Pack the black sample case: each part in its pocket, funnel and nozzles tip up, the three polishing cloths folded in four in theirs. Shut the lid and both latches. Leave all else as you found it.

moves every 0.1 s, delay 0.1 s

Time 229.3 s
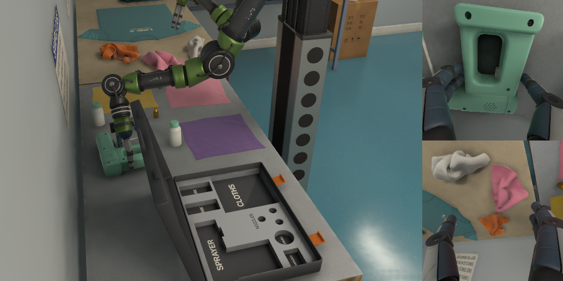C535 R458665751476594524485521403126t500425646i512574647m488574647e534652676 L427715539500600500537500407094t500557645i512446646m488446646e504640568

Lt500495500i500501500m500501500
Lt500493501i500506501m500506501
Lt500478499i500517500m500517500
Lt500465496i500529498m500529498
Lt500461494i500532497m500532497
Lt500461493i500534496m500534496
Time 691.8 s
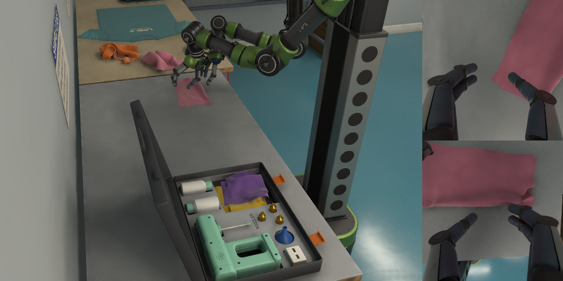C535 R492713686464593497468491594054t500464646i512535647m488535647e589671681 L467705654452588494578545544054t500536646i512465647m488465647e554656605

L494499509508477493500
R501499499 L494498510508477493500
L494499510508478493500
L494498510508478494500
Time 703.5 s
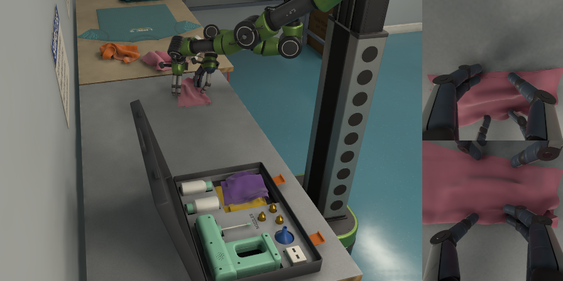C535 R485720678465593493463493593044t500467646i512526647m488530647e583672684 L460721672491600498503502600046t500536646i512474646m488472646e534634615

Ri500495500m500494500 Li500505500m500504500
Rt500501500i500495500m500494499 Lt500494499i500505500m500504500
Ri500495500m500493499 Li500505500m500504500
Ri500495500m500498499 Li500505500m500504500
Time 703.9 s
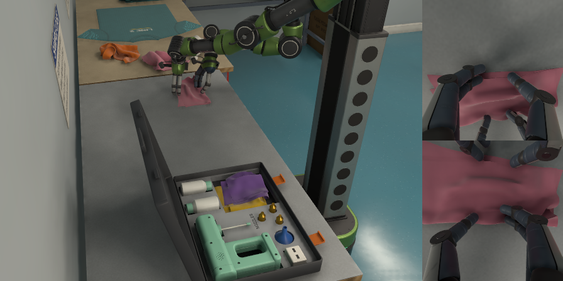C535 R485720678465594493463493593041t500466646i512520647m488528647e583672684 L460721672491600498503502600040t500535646i512480646m488476646e534634615

Rt500501500i500495500 Lt500495500i500505500m500505500
Rt500501500i500495500 Lt500495500i500505500
Ri500495500 Li500505500m500505500
Rt500500501i500495500m500499500 Lt500495500i500505500m500505500
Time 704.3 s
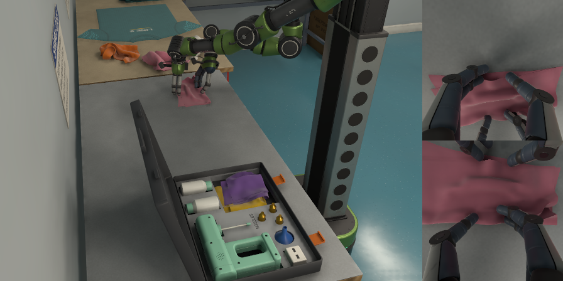C535 R485721678465594493463493593038t500466645i512515647m488527646e583672684 L460721671491600497503503600033t500531645i512486647m488477647e534634615

Ri500495500m500500501 Lt500495500i500505500m500501500
Ri500495500 Lt500495500i500505500
Ri500495500 Lt500495500i500505500
Ri500495500 Lt500495500i500505500
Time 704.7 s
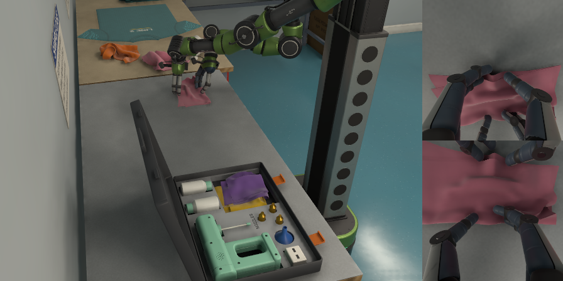C535 R485720678465594493463493593035t500466645i512509647m488527647e583672684 L460721671491600497503503600027t500528646i512491647m488477647e534634615

Ri500494500 Lt500494500i500505500
Ri500494500 Li500505500
Rt500501500i500499500m500498500 Lt500494500i500505500
Rt500511498i500493496m500490498 Lt500493500
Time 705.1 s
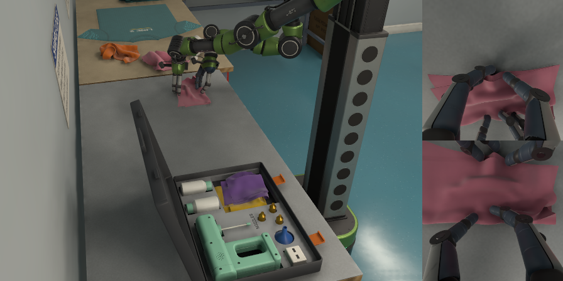C535 R485720678465593493463493593032t500466646i512503647m488527647e583672684 L460721672491600498503503600023t500526646i512497647m488477647e534634615

Rt500522494i500487492m500483495 Lt500493499
Rt500529490i500482489m500477492 Lt500492499
Rt500522492i500485492m500477493 Lt500492499
Rt500513495i500489495m500482494
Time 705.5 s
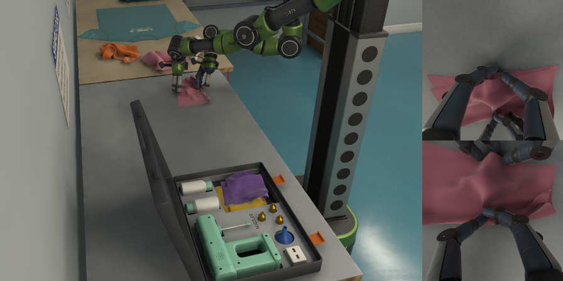C535 R485721679465594494463492593000t500486640i512492640m488513643e583672684 L460721672491600498503502600018t500523646i512500647m488478647e534634615

Rt500511497m500490498 Lt500493499
Rt500511496m500493499 Lt500493499
Rt500512495m500494499 Lt500493499
Rt500513495m500493498
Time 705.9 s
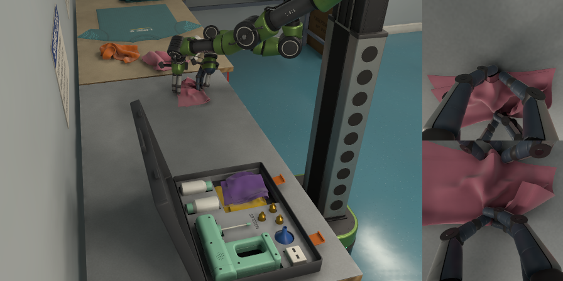C535 R485721678465594494463492593000t500489640i512492642m488504641e583672684 L460721672491600498503503600013t500519646i512500647m488478647e534635615

Rm500493498 Lt500494500
Lt500494500
Rt500513494m500492497 Lt500493500
Lt500492499
Lt500491499
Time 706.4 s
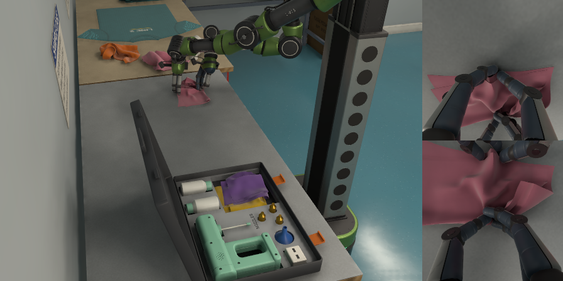C535 R485721679465593494463492593000t500490641i512493642m488503642e583672684 L460721672491600498503503600010t500516647i512500647m488478647e534634615

Lt500491499
Lt500492499
Lt500491499
Lt500491498
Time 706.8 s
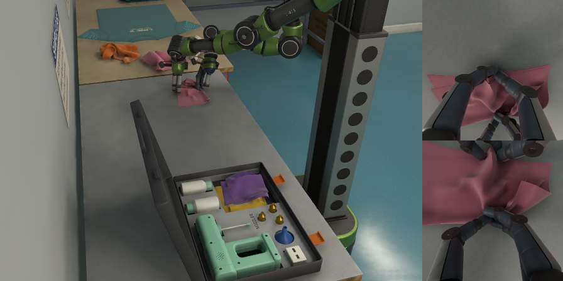C535 R485721679465593494463492593000t500490641i512493643m488503642e583672684 L460721672491600498503503600005t500511647i512500647m488478647e534634615

Lt500493498m500501500
Lt500487494i500508496m500509498
Lt500478487i500516491m500516494
Lt500473483i500521488m500520492
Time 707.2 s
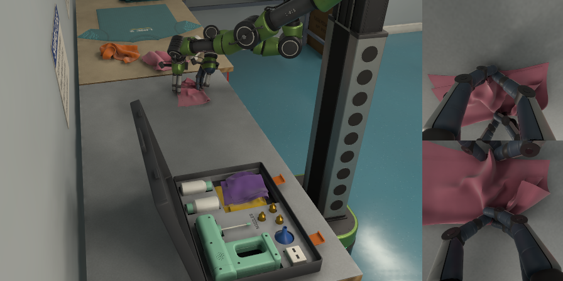C535 R485721679465593494463492593000t500490641i512493642m488503642e583672684 L460721672491600497503503600000t500505646i512499647m488482646e534634615

hold
Lt500480487
Lm500512496
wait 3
R502500499 L502499499
R502498499 L502497499
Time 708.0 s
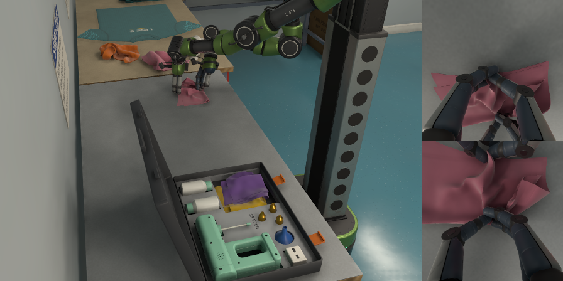C535 R485721678465594494463492593000t500490641i512493643m488503642e583672684 L460722671491600497503503600000t500500643i512502646m488488644e534634615

R502496499 L502495499
R501494499 L501493499
R501492499t500511495i500490494m500494497 L501491499
R501490499t500505498i500494497m500499500 L501489499
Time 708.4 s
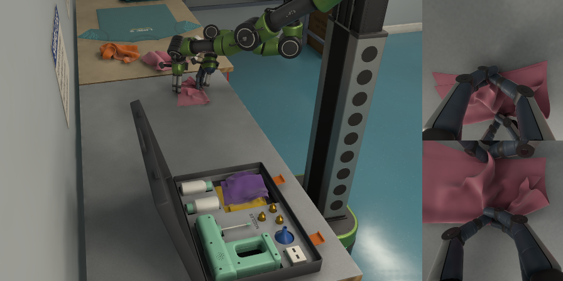C535 R485720678465594494463492593000t500490641i512493642m488502642e583672684 L460721671491600497503504600000t500500643i512502646m488488644e535636614

R501488499t500500501i500498500m500503502 L502487499
R501487500t500501500 L502487499
R501487500m500502501 L502487499
R501487500 L501486499
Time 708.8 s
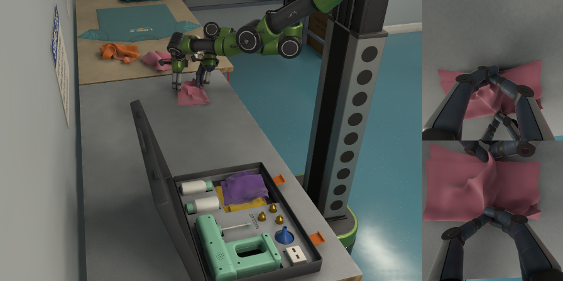C535 R485717678465594494463492593000t500488642i512494644m488504643e583672684 L460717671491600497503503600000t500500643i512502646m488488644e537638613

R501487499 L501486500
R501488499 L501488500
R501489499t500504498i500496497m500499499 L501489500
R501491499t500507497i500494496m500497498 L502491499
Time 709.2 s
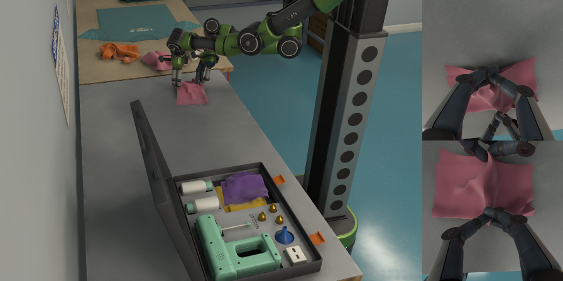C535 R485713678465594494463492593000t500488642i512494644m488505644e583672684 L460713671491600497503503600000t500500643i512502646m488488644e538640613

R501492499t500498503i500506503m500502503 L502492499
R501494499m500503504 L502494499
Rt500499503m500502504 L501495499
Rt500502501m500498501
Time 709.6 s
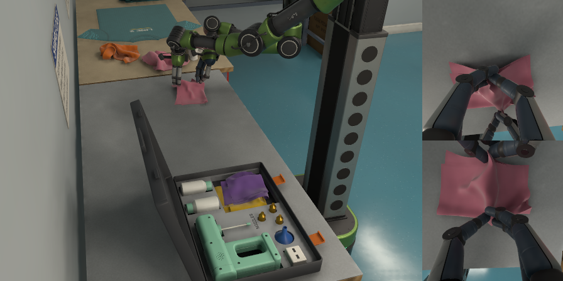C535 R485711678465594494463492593000t500487644i512497645m488506645e582672684 L460711671491600497503503600000t500500643i512502646m488488644e539640613

R501498500t500504500m500495500
Rt500505500i500501500m500494500
Rt500505500
Rt500505500
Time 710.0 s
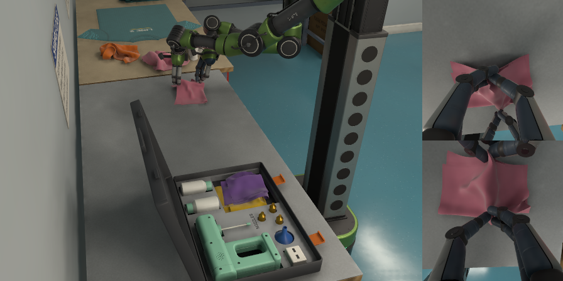C535 R485710678465594494463492593000t500489645i512500647m488503647e582672684 L460710671491600497503504600000t500500643i512502646m488488644e539640612

Rt500506500
R501496499t500506499e499497500 L501496499e499496500
R501490499m500498499e499491500 L501490499e499490500
R501482499t500512494i500490496m500490495e499483500 L501482499e499481500
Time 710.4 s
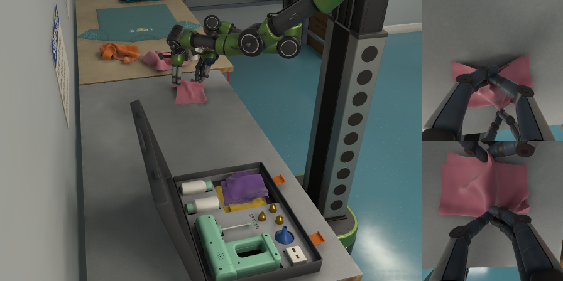C535 R485710678465594494463492593000t500493647i512502647m488502648e582672684 L460710671491600497503504600000t500500643i512502646m488488644e539640612

R501474499t500520488i500483491m500483491e499476500 L502473499e499476500
R501467499t500526483i500478487m500478487e498473500 L502466499e500472500
R501466499e498472500 L502465499e500471500
R501467499t500523485e498472500 L501467500e499470500
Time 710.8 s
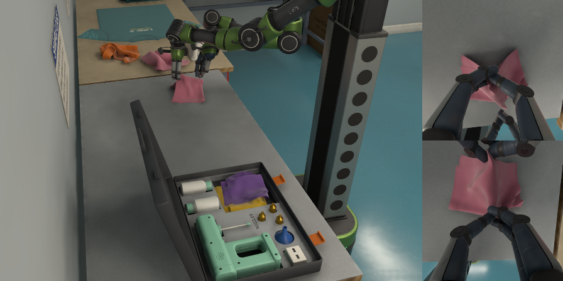C535 R485703678465594494463492593000t500497644i512499646m488499646e582665684 L460703671491600497503504600000t500500643i512502646m488488644e539634612

R501470500t500497502i500505501m500506501e499472500 L501470499e499470501
R501471500t500496502i500506501e499472500 L501471499e498470501
R501471500i500505501m500505501e499472500 L501470499e499470500
R501471499t500498500m500502500e499472500 L502471499e499470500
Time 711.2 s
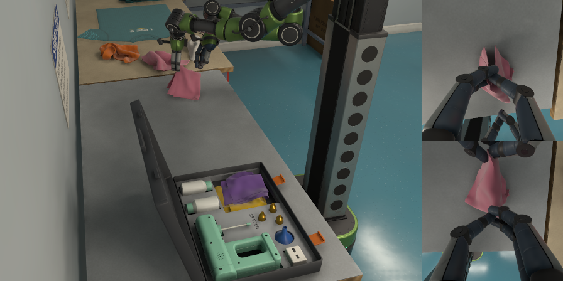C535 R485693678465594494463492593000t500496645i512502647m488502647e582656684 L460693671491600497503504600000t500500643i512502646m488488644e539625612

R501471499i500501500e499471500 L502471499e499470501
R501470499t500499500e499471500 L502471499e499469501
R502471499i500500499m500500499e499471500 L501470500e498469501
R502474499t500500499e500472500 L501473500e498469501
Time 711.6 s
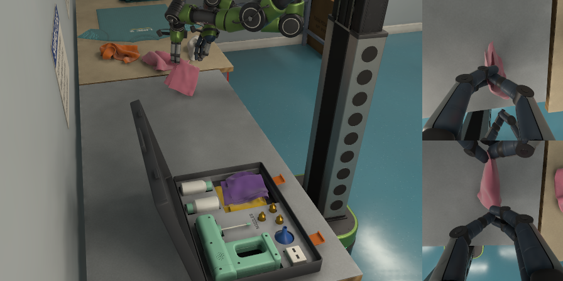C535 R485684678465594494463492593000t500496644i512503646m488503646e582647684 L460684671491600497503504600000t500500643i512502646m488489644e539616612

R502480499e500474500 L501479499e498470501
R501487499 L502487499
Rt500499500
Rm500501501 L501497499
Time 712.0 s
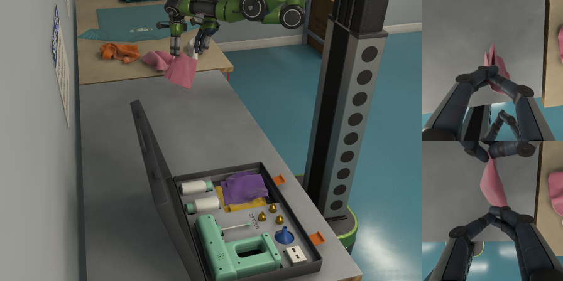C535 R485677678465594494463492593000t500496643i512503645m488503645e582639684 L460677671491600497503504600000t500500643i512502646m488489644e539608612

hold
Ri500501501
R501499500
Rm500501500
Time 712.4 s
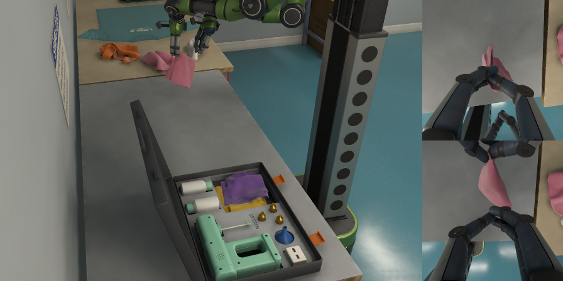C535 R485677678465594494463492593000t500496643i512503645m488503646e582638684 L460677671491600497503504600000t500500643i512502646m488488644e539607612

hold
Ri500501500
hold
hold
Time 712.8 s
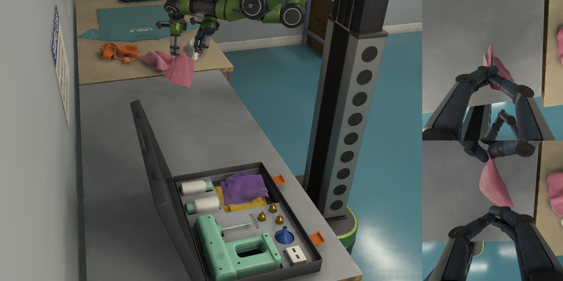C535 R485677679465594494463492593000t500496643i512503646m488503646e582638684 L460677671491600497503504600000t500500643i512502646m488488644e539607612

hold
hold
hold
Rt500499501
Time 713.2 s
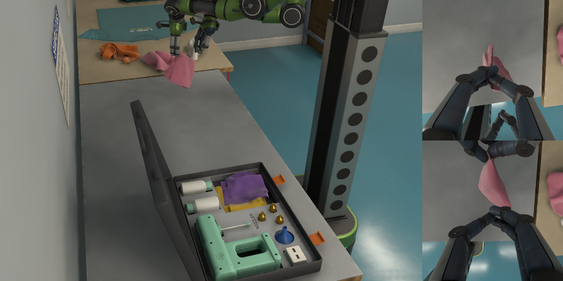C535 R485677679465594494463492593000t500496643i512503646m488503646e582638684 L460677671491600497503504600000t500500643i512502646m488488644e539607612

Lm500512495
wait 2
Ri500502500
Rm500502501
Rt500498500
Ri500501501
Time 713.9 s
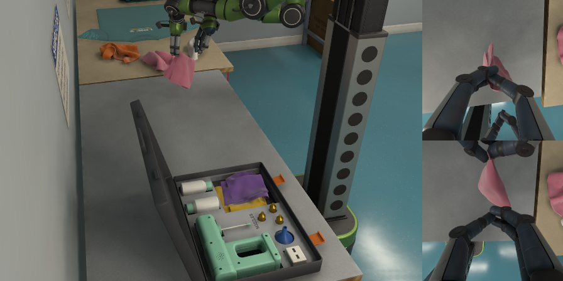C535 R485677679465594494463492593000t500496643i512504645m488504646e582638684 L460677671491600497503504600000t500500643i512502646m488488644e539607612

Rm500501500
hold
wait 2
Rt500501500
Ri500499500
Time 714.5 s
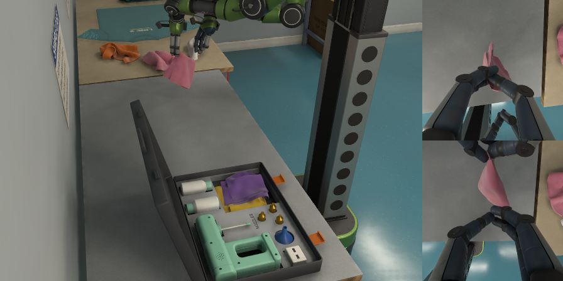C535 R485677679465594494463492593000t500495643i512505646m488505646e582638684 L460677671491600497503504600000t500500643i512502646m488488644e539607612

Rm500499500
hold
Rt500498501i500501500m500501500
R502500499t500484503i500515502m500515502
R502501500t500466503i500532502m500532502
R503502502t500461501i500535501m500535501
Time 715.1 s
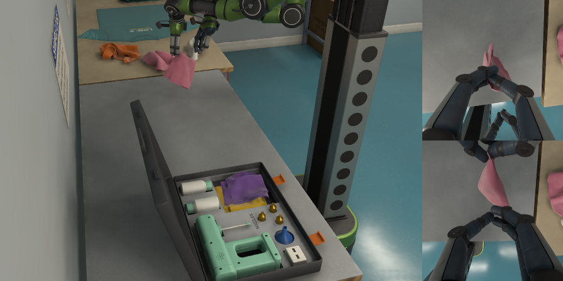C535 R485677679465594494463492593000t500491645i512508647m488508647e582638684 L460677671491600497503504600000t500500642i512502646m488488644e539607612

R503504503499500501500t500472499i500529499m500530499
R504505504i500517498m500517498
R504507505i500508498
R504507505499500501500
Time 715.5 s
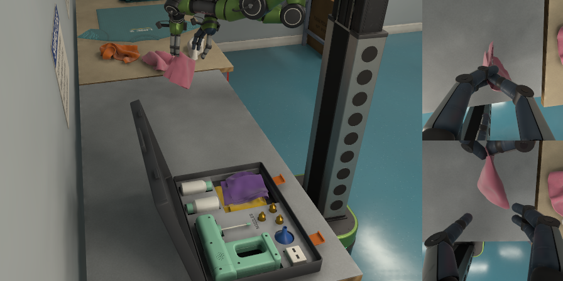C535 R486678679465593494463492593073t500454646i512544648m488544648e583638683 L460677671491600497503504600000t500500642i512502646m488488644e539607612

R504507505
R504507506499501502500t500501500i500499500m500499500
R505507506i500499500m500499500
R505508506
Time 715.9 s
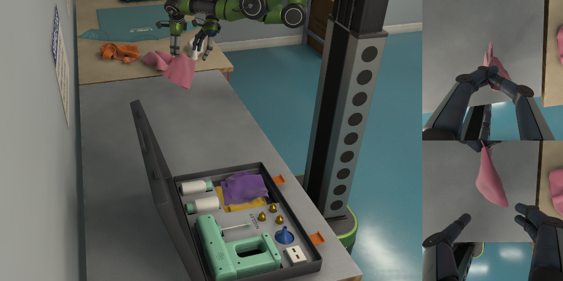C535 R486680681464593493463493593077t500452645i512546647m488547647e584638683 L460677671491600497503504600000t500500642i512502646m488488644e539607612

R504507505499500501500
R504508505499500501500
R503508504499500502500
R502508503
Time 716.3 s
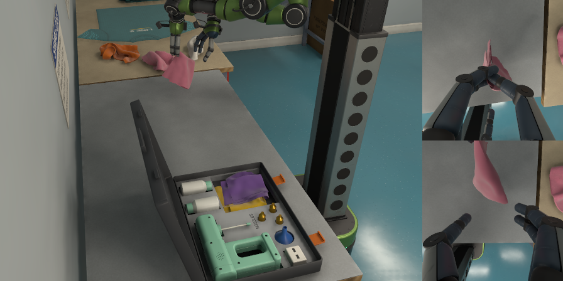C535 R487683683462592492464494593076t500453645i512546647m488546647e586638682 L460677671491600497503504600000t500500642i512502646m488488644e539607612

R502509503499501502500
R501509502499501502500
R501510502499501502500
R500509501499501503500
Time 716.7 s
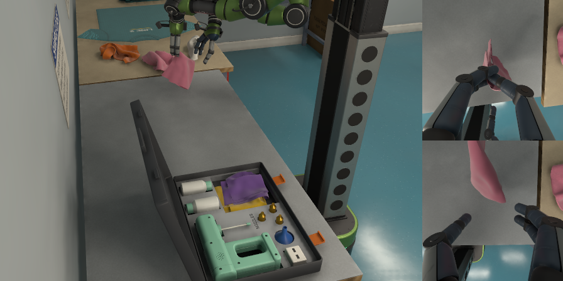C535 R488686685461591491465494593076t500453645i512546647m488546647e586638682 L460677671491600497503504600000t500500642i512502646m488488644e539607612

R500509501
R500508501
R500507501500500502500
hold
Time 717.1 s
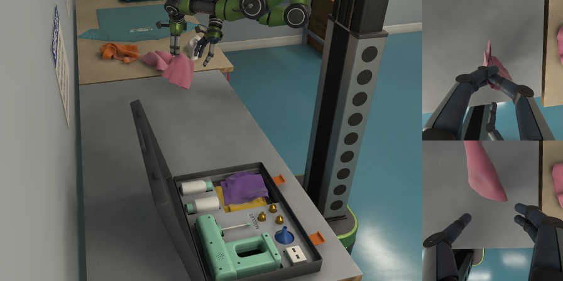C535 R487689685459590490465494594076t500453645i512546647m488546647e587638681 L460677671491600497503504600000t500499642i512502646m488488644e539607612

R501503500
hold
hold
hold
